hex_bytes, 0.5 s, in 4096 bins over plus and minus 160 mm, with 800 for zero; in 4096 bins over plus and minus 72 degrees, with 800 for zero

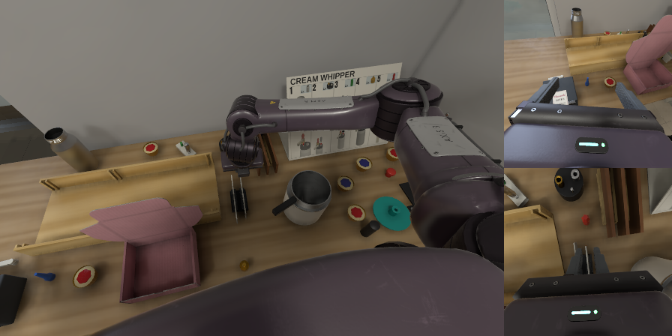R -30 592 395, -4 94 34, 99 0 13, 21. L -589 478 -51, 8 50 86, 100 1 -9, 110. Base. Head -18 56. Camera 1568, 0 83 56, 100 0 0

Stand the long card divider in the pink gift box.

4956A16C48117F87E0CE47FC7FC7FE800800800000800800800800800
